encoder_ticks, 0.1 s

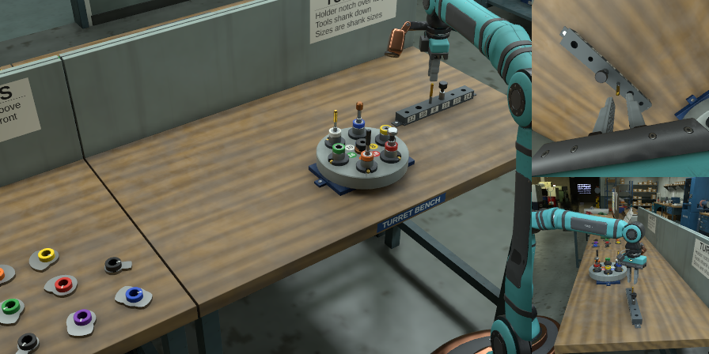R joints 18 10 86 0 84 -78, 725 -215 124, 0 1 -100, -87 50 0, 21. Base. Camera -675 1038 1102, 72 -37 -59, -47 -88 -3
2253,2157,3025,2052,3006,1158,21,0,0,2048

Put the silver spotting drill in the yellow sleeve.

2256,2162,3026,2049,2998,1156,21,0,0,2048
